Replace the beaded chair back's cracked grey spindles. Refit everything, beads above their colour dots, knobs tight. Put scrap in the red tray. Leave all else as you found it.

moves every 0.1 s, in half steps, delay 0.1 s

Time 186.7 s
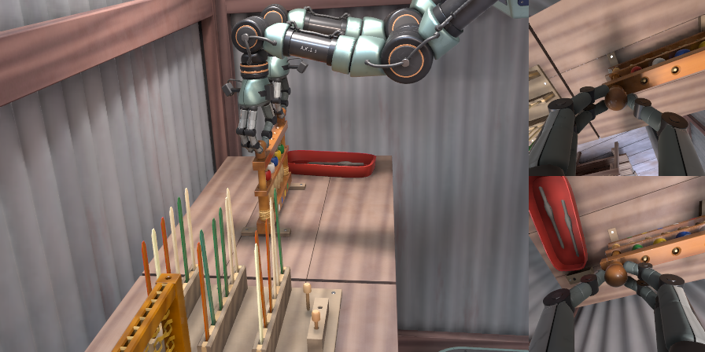C521 R503600635500600500452500412022t500478645i512517646m488516647e583551629 L491600565500600500563500577021t500520646i512482647m488482646e568551542

R506498499500606500500 L502496499502606500500
R505498497500608500500 L502498499502608500500
R505498497500606500500t500512496i500489496 L502498499500606500500
R505496497500606500500 L502498500500606502500
R505498497500604500500 L502498500500604502500
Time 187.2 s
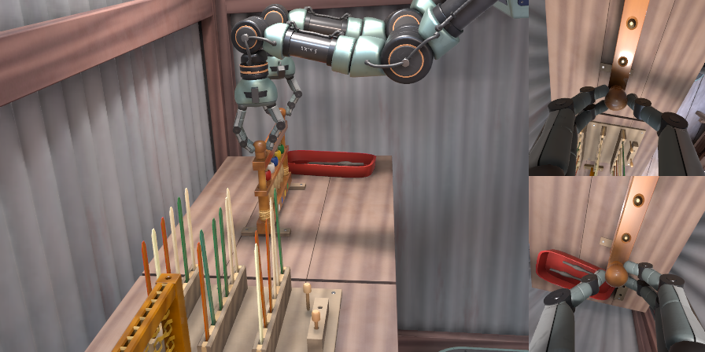C521 R504600635499600500400499502021t500478645i512517647m488516647e583552629 L491600565500600500598500479021t500520646i512482647m488482646e568552542

R505498497498606500500 L502498500500606500500
R505498497498606500500 L502498500500606500500
R505498497500604500500 L502498500500606500500
R505498497500604500500 L502498500500606500500
R503498497498606500500 L502498500500606500500
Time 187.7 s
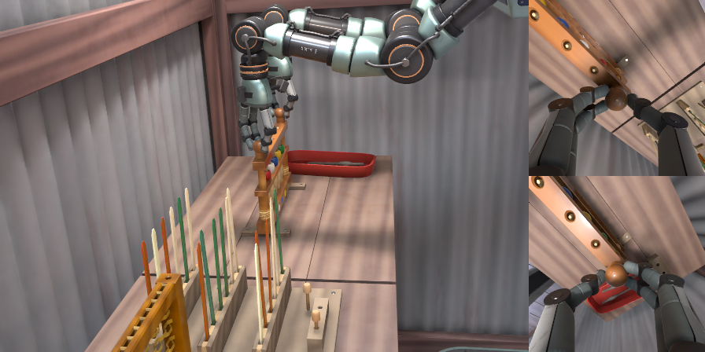C521 R504600635499600500447499585021t500478645i512517647m488516647e583552629 L491600565500600500536500407021t500520646i512482647m488482646e567551542

R503496497498606500500 L504498501500606500500
R503496497500604500500 L504498501500604500500
R503498497500608500500 L504498501500608500500
R503498497500606500500 L504498501500606500500
R503496497500604500500 L504498501500606500500
